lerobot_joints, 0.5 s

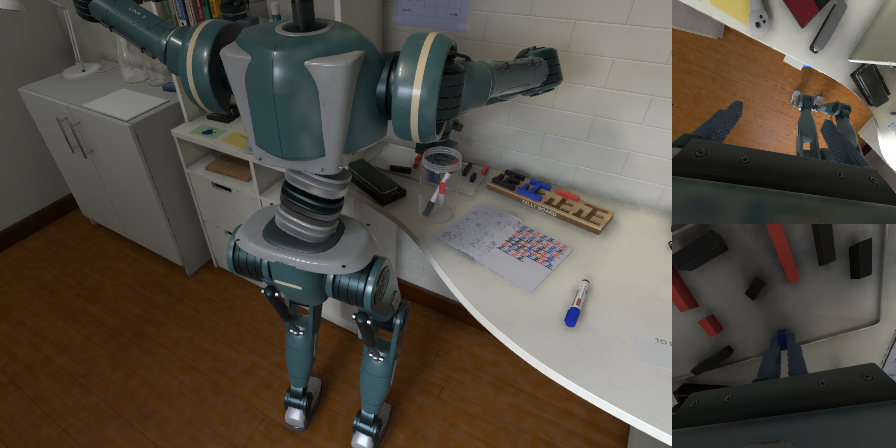R joints 82 34 -120 93 80 -57 80, 439 -174 23, 0 0 -100, -27 -96 0, 10. L joints 0 112 14 127 -64 87 -140, 313 337 354, 0 0 -100, 0 -100 0, 110. Torso joints 414. Base. Camera -684 -364 756, 71 33 -63, 38 -92 -5
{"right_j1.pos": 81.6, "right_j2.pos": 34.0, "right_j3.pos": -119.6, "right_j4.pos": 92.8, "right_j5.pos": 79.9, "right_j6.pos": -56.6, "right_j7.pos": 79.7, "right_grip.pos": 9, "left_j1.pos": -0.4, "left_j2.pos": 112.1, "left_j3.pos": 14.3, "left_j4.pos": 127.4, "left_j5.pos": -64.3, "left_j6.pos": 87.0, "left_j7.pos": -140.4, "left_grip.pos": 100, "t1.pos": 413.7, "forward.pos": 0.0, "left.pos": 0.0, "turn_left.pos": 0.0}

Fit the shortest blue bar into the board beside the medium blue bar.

{"right_j1.pos": 84.0, "right_j2.pos": 35.2, "right_j3.pos": -119.0, "right_j4.pos": 95.1, "right_j5.pos": 81.1, "right_j6.pos": -58.4, "right_j7.pos": 79.6, "right_grip.pos": 0, "left_j1.pos": -0.8, "left_j2.pos": 111.7, "left_j3.pos": 13.8, "left_j4.pos": 127.8, "left_j5.pos": -65.1, "left_j6.pos": 86.4, "left_j7.pos": -140.2, "left_grip.pos": 100, "t1.pos": 419.0, "forward.pos": 0.0, "left.pos": 0.1, "turn_left.pos": 0.0}
